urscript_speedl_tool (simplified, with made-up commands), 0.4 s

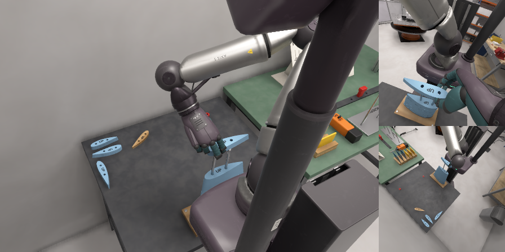R 101 656 575, 31 94 15, 44 0 -90, 22, tips 14 27 124, 24 64 126, 6 64 125, -10 43 56, -22 42 51. Base. Camera 1041, 3 71 71, 100 -4 0

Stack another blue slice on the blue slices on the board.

speedl(in_tool([-0.008, -0.002, 0.032, 0.00, 0.00, 0.00]), a=5)
rq_move(236)
set_thumb([0.000, 0.000, 0.000])
set_index([0.000, 0.000, 0.000])
set_middle([0.000, 0.000, 0.000])
set_ring([0.000, 0.000, 0.000])
set_little([0.000, 0.000, 0.000])
set_base([0.000, 0.000, 0.000])
